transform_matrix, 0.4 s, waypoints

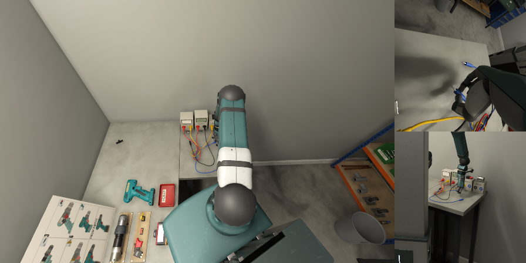R 484 -250 28, 35 27 -90, -92 -8 -38, 1, tips 17 34 106, 19 56 108, 7 44 63. Base. Camera 6 138 950, 53 -28 -80, -47 -88 0
matrix: 0.175 -0.921 0.349 0.484 -0.958 -0.078 0.274 -0.250 -0.226 -0.382 -0.896 0.028; gripper: 0.001; thumb: 0.017 0.034 0.106; index: 0.019 0.056 0.108; middle: 0.007 0.044 0.063
base: 0.000 0.000 0.000

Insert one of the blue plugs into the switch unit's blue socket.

matrix: 0.583 -0.636 0.505 0.483 -0.812 -0.474 0.340 -0.257 0.023 -0.609 -0.793 0.030; gripper: 0.000; thumb: 0.018 0.040 0.104; index: 0.020 0.052 0.105
